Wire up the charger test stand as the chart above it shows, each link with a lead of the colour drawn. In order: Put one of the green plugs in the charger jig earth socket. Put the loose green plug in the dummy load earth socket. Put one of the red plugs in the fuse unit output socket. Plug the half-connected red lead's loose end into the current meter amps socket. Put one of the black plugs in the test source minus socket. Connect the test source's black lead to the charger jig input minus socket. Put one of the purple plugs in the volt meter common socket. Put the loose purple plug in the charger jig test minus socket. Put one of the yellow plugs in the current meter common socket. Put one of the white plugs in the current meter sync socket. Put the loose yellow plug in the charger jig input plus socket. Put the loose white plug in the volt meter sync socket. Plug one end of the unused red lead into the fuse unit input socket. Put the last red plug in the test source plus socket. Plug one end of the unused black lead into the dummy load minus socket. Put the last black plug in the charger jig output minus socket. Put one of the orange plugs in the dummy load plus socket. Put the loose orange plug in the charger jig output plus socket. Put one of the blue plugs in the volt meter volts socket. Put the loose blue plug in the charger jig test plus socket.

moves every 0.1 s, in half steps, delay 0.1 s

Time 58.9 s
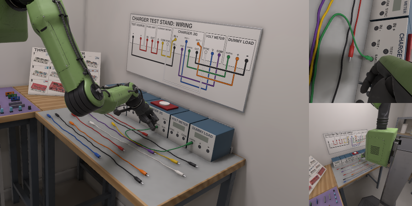C518 R511617527570569481501525597007t518531606i518562608m506543574r490540566e458562448

R500500500 B500500586
B500500585
B500500582
B500500578
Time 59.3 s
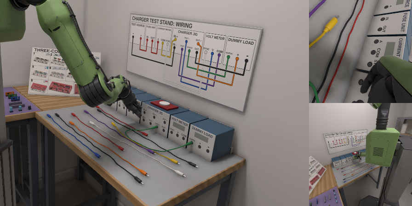C518 R492617560572569499478525594007t518531606i518562608m506543574r490540566e460562470

B500500573
B500500568
R500500498 B500500561
B500500554
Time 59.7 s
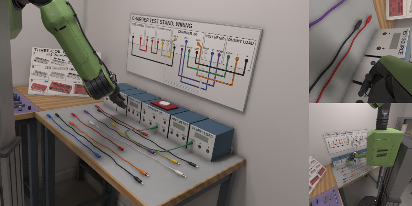C518 R470617583571569513459525588007t518531606i518562608m506543574r490540566e457562488

B500500547
B500500540
R500500498 B500500532
B500500523
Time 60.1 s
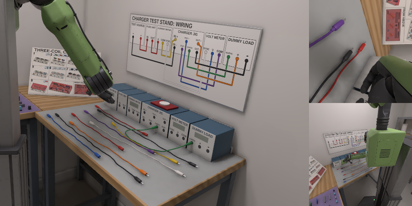C518 R454617595569569523448525582007t518531606i518562608m506543574r490540566e454562498

B500500514
R502500498
hold
hold
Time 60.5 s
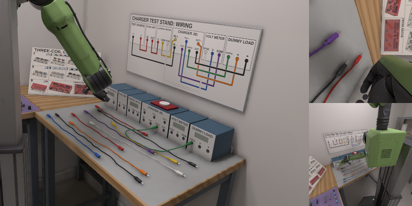C518 R450617598568569525445525580007t518531606i518562608m506543574r490540566e454562500

hold
hold
R500500500500502502500
R497502504504512511500
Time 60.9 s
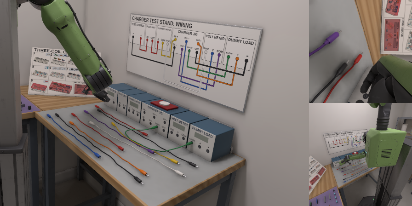C518 R450617598568569525446525580007t518531606i518562608m506543574r490540566e454562500

R494504507506522520500
R494506511510532529500
R491508514511540535500
R491508514512544539500
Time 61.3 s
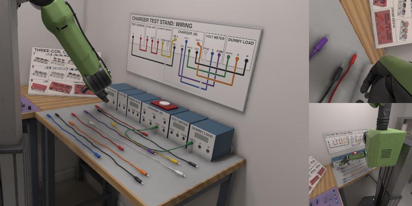C518 R448619599558580516460511591007t518531606i518562608m506543574r490540566e453563502

R491508514512544539500
R491508514512544539500
R491508514513544537500
R491510512511544537500
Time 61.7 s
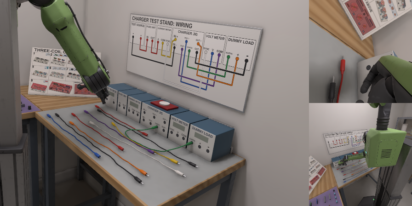C518 R446621602538592508490495599007t518531606i518562608m506543574r490540566e451564504

R491508514511544537500
R491508514513546537500
R493508515513546537500
R493508513513546537500
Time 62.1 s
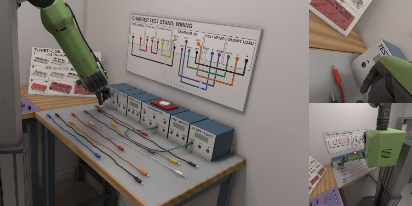C518 R443623605515599507524489596007t518531606i518562608m506543574r490540566e448565507

R491508512511546537500
R493510513511544537500
R493510513511544535500
R496508511510542533500
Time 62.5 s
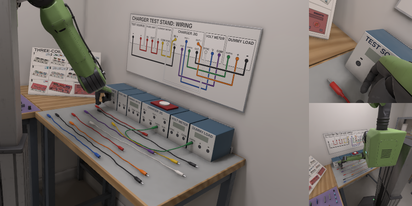C518 R441625608492599514556493583007t518531606i518562608m506543574r490540566e446566509

R496506509508536528500
R496506507508530522500
R497504505507522518500
R497502504504512511500
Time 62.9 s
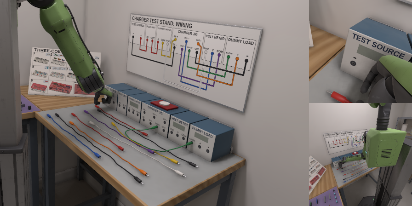C518 R439627610479595523573500568007t518531606i518562608m506543574r490540566e444566510

hold
hold
hold
R494512507498500502500
R489526512
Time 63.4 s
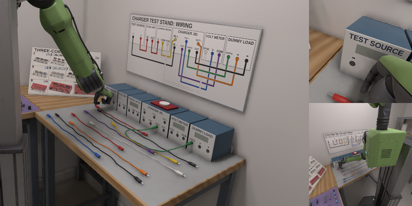C518 R439627610478595524574500567007t518531606i518562608m506543574r490540566e444567510

R489534514497498504500
R492532511
R497526505498498502500
R498520502
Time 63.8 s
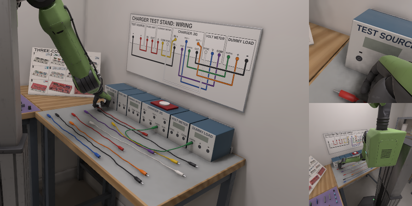C518 R437633613476595522574503567007t518531606i518562608m506543574r490540566e439568514

hold
hold
Ri500500501
hold
Rt500504500i500497501
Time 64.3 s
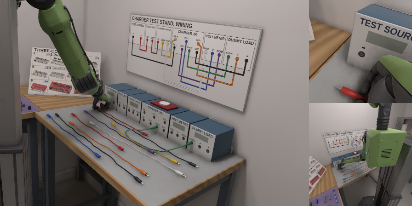C518 R437635613476595521574503568006t518531606i518562607m506543574r490540566e439568514

Rt500505500i500496500
Ri500495500
Ri501495500
Ri501496500
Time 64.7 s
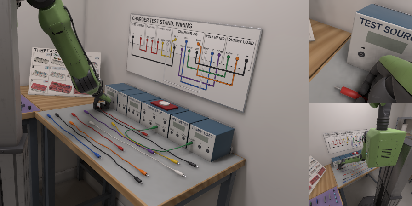C518 R437635613476595521574503568000t518536606i518557607m506543574r490540566e439568514

Rt500501500i501496500
Rt500502500i500496500
Rt500499500i500499500
Rt500503498i500497498m500500499r500500499
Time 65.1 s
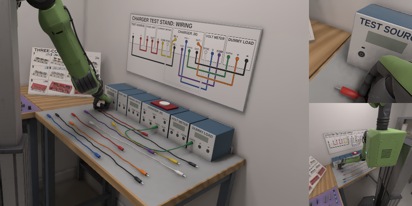C518 R437635613476595521574503568000t518537606i519554608m506544574r490540566e439568514

Rt501507496i501493496m500500497r500500497
R498500500t501508496i501492496
R491488496502500500500t501506497i501494497m500500497r500500497
R477472493504498503500t500503499i500497499m500500497r500500497
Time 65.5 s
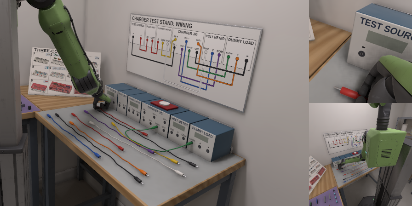C518 R436634612475595521573504568000t518537606i519553607m506544571r490540563e439568514

R458460485507492504500m500500497
R449454479513488505500m500500497r500500497
R486446489511488496500m500500497r500501497
R534442505507496487500m500500497
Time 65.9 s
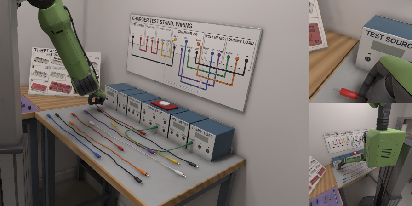C518 R430625609473593526569500573000t518537606i519553608m506544567r490540559e442568507

R547474518496508489500i501496498m500501498r500501499
R533514517488518498500r500501499
R514522513489516502500
Rr500501500
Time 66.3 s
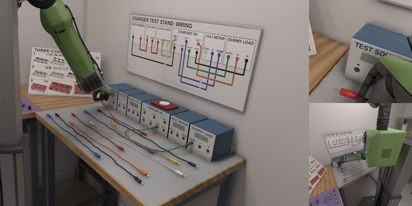C518 R437624613478595523574501567000t518537606i519553608m506545565r490542558e443567512

hold
hold
hold
hold
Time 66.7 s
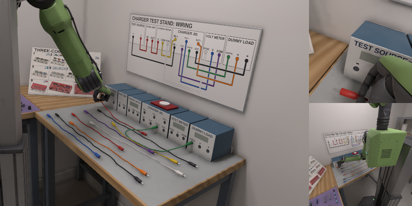C518 R437624612478595523575501566000t518537606i519553608m506545565r490542558e443567512

R501500496497512505500
R504500489496526511500
R506500483495538515500
R508500479494546517500
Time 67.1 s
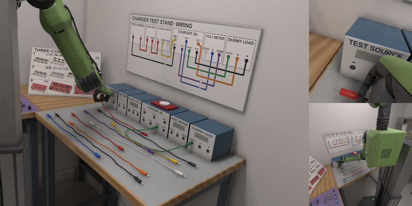C518 R438624611476594524584507554000t518537606i519553608m506545565r490542558e443567512

R510500480494552517500
R512498480495554515500
R515498479495556513500
R517496475496558511500
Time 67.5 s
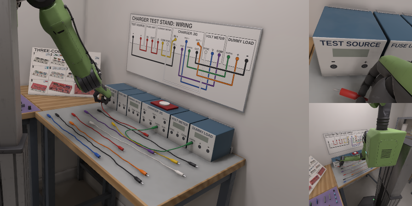C518 R440624606476592530596519519000t518537606i519553608m506545565r490542558e441567514

R520496472496558509500
R521494470497558505500
R523494466495558503500
R526494463496558499500
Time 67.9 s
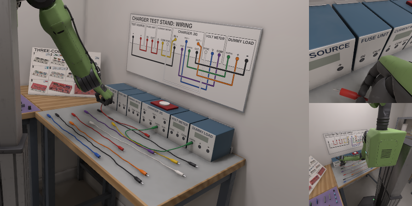C518 R445623600485592537595524478000t518537606i519553608m506545565r490542558e441567515

R529494459495556497500
R532492456495556493500
R534494454496556491500
R536498454496552489500
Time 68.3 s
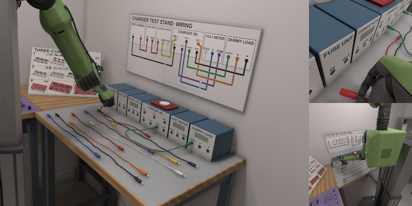C518 R452622592503593537579520442000t518537606i519553608m506545565r490542558e441566517

R538510467496544489500
R539520481496536491500
R535522499497522495500
R528518512
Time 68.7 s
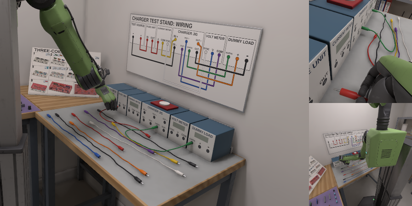C518 R460625587517593532563514423000t518537606i519553608m506545565r490542558e441565520

R518510512
R507502506500500500500
hold
R500500498
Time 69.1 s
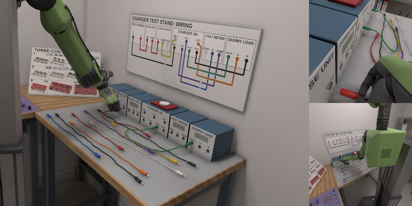C518 R462626589518593531562514423000t518537606i519553608m506545565r490542558e441565522

hold
R502500498502500498500
R503498496
R504498499502502498500
R504498503
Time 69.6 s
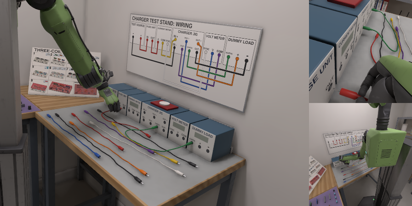C518 R463626588519593532562514423000t518537606i519553608m506545565r490542558e441565521

R505498507
R507500508
R507500506
R505500503
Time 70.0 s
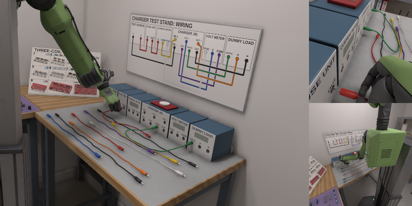C518 R464626590519593532562514423000t518537606i519553608m506545565r490542558e441564522

hold
hold
hold
R507500508500502500500
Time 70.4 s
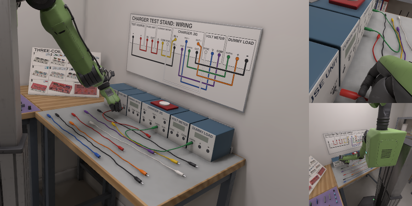C518 R464626590519593533562514423000t517537606i519553608m506545565r490542558e441564522

R511498515498504500500
R515498517t501504498
R515498515t501505498m500500499r500500499
R517496518t502506497i501495497
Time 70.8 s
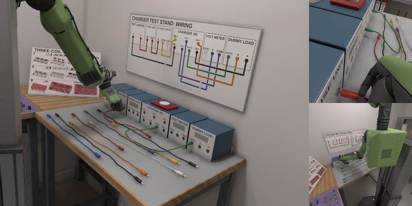C518 R466626591520593531560513421000t516537606i519553607m506545565r490542558e441563526

R518496520i501494497m500500498r500501498
R516498520t502507496i501493496
R518496520t502508496i501492496
R520496521
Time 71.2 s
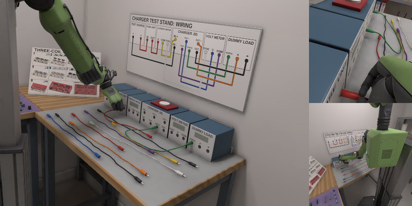C518 R467625592520593531560513421000t516537606i519554608m506545563r490543556e441563527

R518498520
R511500515
R505500507
R503502505
hold
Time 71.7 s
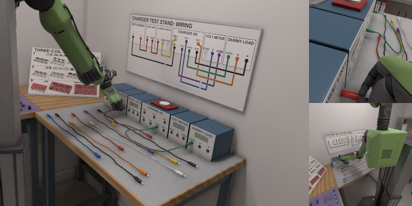C518 R467625592520593531560514421000t516537606i519553608m506545563r490543556e441563526

R503500507
hold
R502502500
hold
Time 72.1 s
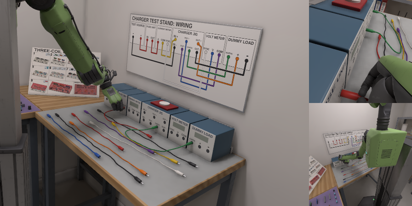C518 R467625592520593531560514421000t516537606i519553608m506545563r490543556e441563526

hold
hold
R500500500
hold
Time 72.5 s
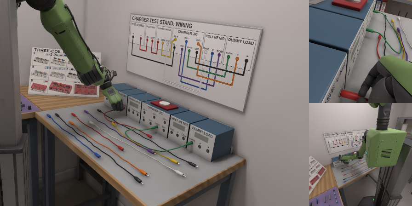C518 R467626592520593531560514421000t516537607i519553608m506545563r490543556e441563525

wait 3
Rt502507496i501494496m500500501r500499501
Rt502502498i500501499m500499505r500498504
Rt501496500i499507500m500499510r500499505
Rt501495500i499509500r500498507
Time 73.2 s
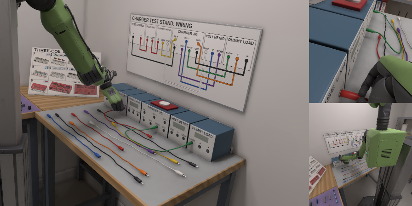C518 R467626592520593531560514421000t517536606i519555607m506543568r490542559e441563525

Rt501494501i499508501r500499507
Rm500500502
Rt501499500i500501500m500500502
hold
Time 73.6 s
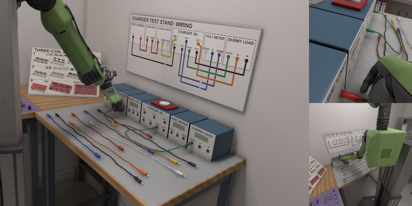C518 R467626592520593531560514421007t518531607i518563608m506543574r490541566e441563525

R495484493500500498500
R492458482499498494500
R507450458496492489500
R537462430493484482500
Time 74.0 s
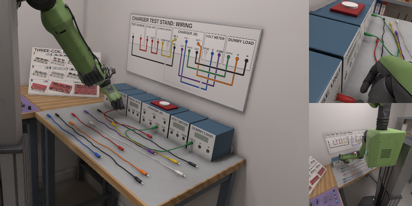C518 R467619588523592531563511423006t518532606i518562608m506543574r490541566e445563521

R567484412490474480500
R586502410486468479500
R590508410479462481500
R588504412473458482500
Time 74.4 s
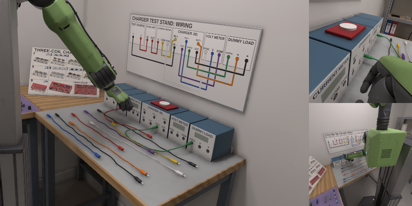C518 R482618570530591528578494438006t518532606i518562608m506543574r490541566e460557503

R576496418471456484500
R563492423468454485500
R549490431466454489500
R540490437463454492500
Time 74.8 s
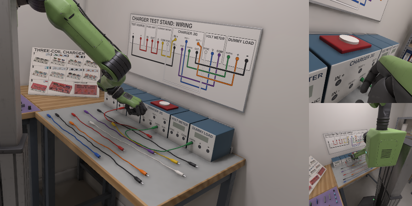C518 R496617553531593517592475470006t518532606i518562608m506543574r490541566e473543491

R532492445464454495500
R526498452464454497500
R523504460465454501500
R522510464465452503500
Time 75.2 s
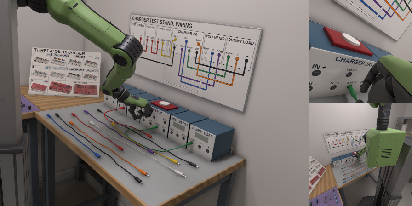C518 R502616543530595503595470508006t518532606i518562608m506543574r490541566e482529487

R521516468466452507500
R525520470467454510500
R525522477469456510500
R526522481473460511500
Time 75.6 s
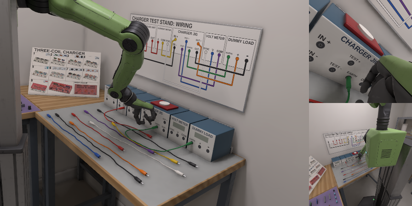C518 R507620536526596490587481545006t518532606i518562608m506543574r490541566e486518489

R523518486480466510500
R520514490484474509500
R514508493491482506500
R507504497495492503500
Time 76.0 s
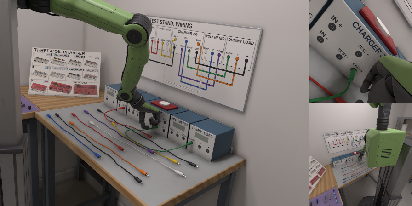C518 R511623534522596483577493563006t518532606i518562608m506543574r490541566e487513492

hold
R500500500
Rt500499500i500501500
R494492501499502496500t499497500i499503500
R481480502499504487500
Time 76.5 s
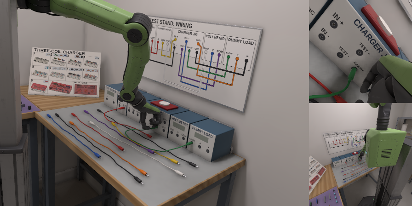C518 R511623534522596483577494564007t518531606i518563608m506543575r490541566e488513492

R449478510
R412484519500496500500
R390492530503490515500
R385498542507486524500
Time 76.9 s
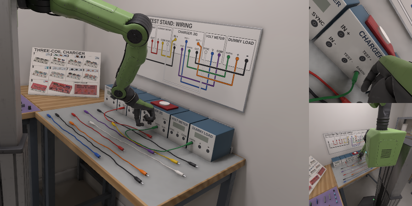C518 R499620536526595483576491565011t517529606i517565608m506543575r490541566e487514492

R396500560511482527500
R408498579515480528500
R422496592521482527500
R431494598525486528500
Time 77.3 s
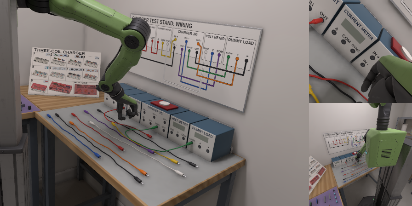C518 R478619550509599493568499573011t517529606i517565608m506543575r490541566e485520491

R435502585525496528500
R434512560524508530500
R436520534519516528500
R444520513511518525500
